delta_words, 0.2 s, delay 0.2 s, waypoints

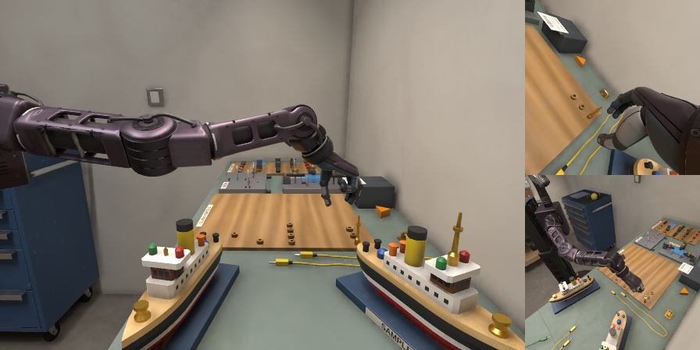R 164 226 635, 5 100 1, 97 -5 23, 36, tips 13 15 105, 20 63 105, 5 64 106, -8 34 55, -18 33 50. Base. Camera 357, 0 26 97, 100 1 0

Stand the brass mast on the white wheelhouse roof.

R right 2 down 1 away 1 tipaway 0 open 1t499500500i500500500m500501500r500500499l500500500 B556471502
